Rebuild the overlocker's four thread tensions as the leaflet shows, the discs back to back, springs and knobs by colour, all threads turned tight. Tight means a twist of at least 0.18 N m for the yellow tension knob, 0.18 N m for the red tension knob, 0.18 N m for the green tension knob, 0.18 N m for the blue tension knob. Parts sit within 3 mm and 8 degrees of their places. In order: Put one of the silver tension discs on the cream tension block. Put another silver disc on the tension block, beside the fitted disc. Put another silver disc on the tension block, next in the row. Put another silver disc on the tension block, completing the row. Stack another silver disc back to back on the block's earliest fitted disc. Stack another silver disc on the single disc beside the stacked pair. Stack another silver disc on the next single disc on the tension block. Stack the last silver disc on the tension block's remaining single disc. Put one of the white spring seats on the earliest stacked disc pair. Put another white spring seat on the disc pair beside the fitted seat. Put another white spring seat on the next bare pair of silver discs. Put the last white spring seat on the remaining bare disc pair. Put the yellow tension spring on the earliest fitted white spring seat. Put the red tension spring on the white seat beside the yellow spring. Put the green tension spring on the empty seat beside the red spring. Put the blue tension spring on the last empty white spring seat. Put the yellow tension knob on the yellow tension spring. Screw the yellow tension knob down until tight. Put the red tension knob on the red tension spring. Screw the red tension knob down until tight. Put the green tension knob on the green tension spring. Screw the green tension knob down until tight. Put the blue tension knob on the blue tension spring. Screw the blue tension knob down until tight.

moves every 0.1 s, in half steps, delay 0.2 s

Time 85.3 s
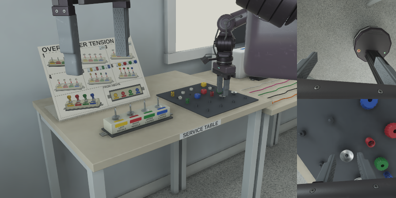C520 R575607556500600500472500596040e637503536 L480524358500600500544500590110e543448317

hold
hold
R501498498
hold
R501498498500500500460
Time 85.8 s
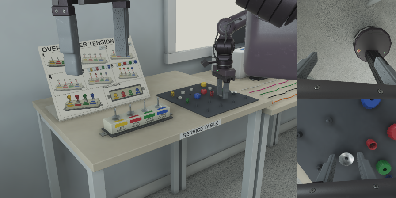C520 R575610556500600500472500596040e635503537 L480524358500600500544500590110e543448317

hold
hold
hold
hold
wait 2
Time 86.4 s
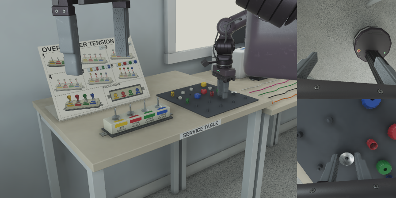C520 R575610556500600500472500596027e635503537 L480524358500600500544500590110e543448317

hold
R500496500
R499478498
R496460495
R476454482
R450456467
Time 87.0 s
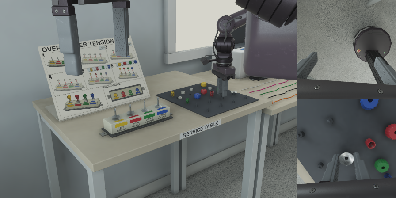C520 R574607556500600500472500596026e636503537 L480524358500600500544500590110e543448317

R427466453
R415476446
R412482445
R414482444
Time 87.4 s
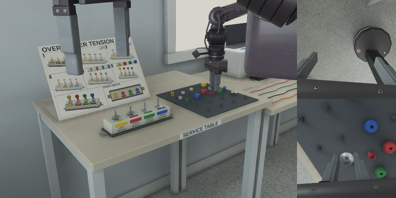C520 R562598548500600500472500596026e631502540 L480524358500600500544500590110e543448317

R414482444
R416482444
R414482444
R413484447
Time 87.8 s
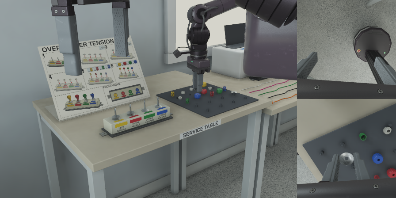C520 R542595536501600500472500596026e612499547 L480524358500600500544500590110e543448317

R413484447e393486497
R414484444e395482490
R414484444
R414488444
